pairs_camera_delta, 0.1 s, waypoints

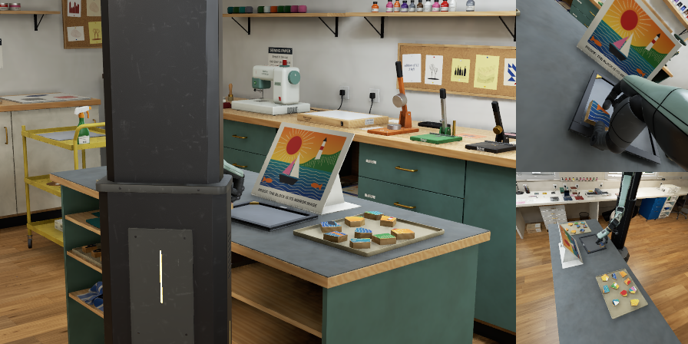R -100 101 2358, 1 98 19, 81 -12 57, 18, tips 22 31 129, 23 81 131, 8 54 75, -13 51 67. Base. Camera 599, 0 -98 -20

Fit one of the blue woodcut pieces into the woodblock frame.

position x=+0 y=+9 z=+2 grip=-16 thumb thumb_x=+0 thumb_y=+7 thumb_z=-3 index index_x=+1 index_y=-8 index_z=-3 middle middle_x=+0 middle_y=-1 middle_z=+1 ring ring_x=+0 ring_y=-1 ring_z=+0
